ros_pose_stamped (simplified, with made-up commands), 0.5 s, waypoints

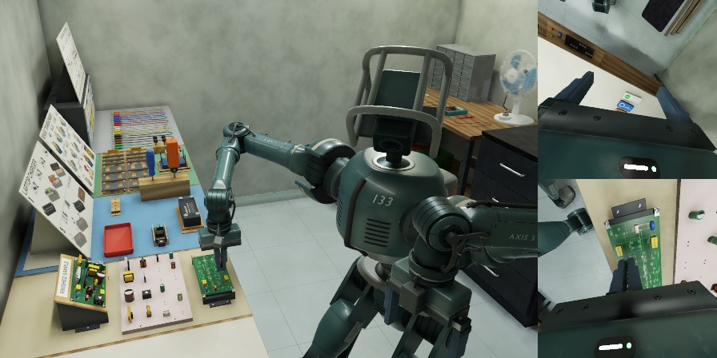R 349 -300 58, 1 0 -100, 96 -29 1, 4. L 349 366 317, 0 0 -100, 0 100 0, 110. Base. Camera 869 710 865, -51 -75 -43, -83 56 0
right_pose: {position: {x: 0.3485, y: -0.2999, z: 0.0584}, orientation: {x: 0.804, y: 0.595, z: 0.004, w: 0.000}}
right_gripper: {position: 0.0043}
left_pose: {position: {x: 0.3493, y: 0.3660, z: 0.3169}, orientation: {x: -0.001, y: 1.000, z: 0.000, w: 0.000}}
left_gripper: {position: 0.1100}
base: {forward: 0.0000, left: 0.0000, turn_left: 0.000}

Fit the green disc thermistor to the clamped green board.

right_pose: {position: {x: 0.3339, y: -0.3061, z: 0.0430}, orientation: {x: 0.804, y: 0.595, z: 0.002, w: 0.000}}
right_gripper: {position: 0.0000}
left_pose: {position: {x: 0.3498, y: 0.3662, z: 0.3166}, orientation: {x: -0.001, y: 1.000, z: 0.000, w: 0.000}}
base: {forward: 0.0002, left: 0.0000, turn_left: 0.000}
